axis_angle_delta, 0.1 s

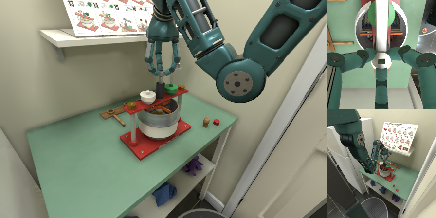R 411 84 1074, -1 -2 -100, -93 36 0, 22, tips 0 -19 151, 17 10 151, -17 10 151. Base. Camera 1 360 1237, 68 -50 -53, -55 -83 6

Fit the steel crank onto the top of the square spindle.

position: 0.0 0.1 -0.5; rotation: -1.00 -0.08 0.01 0.5; gripper: 0.7; thumb: 0.0 2.4 -1.3; index: -3.0 -1.8 -2.2; middle: 3.0 -1.7 -2.1
base: 0.0 0.0 0.0
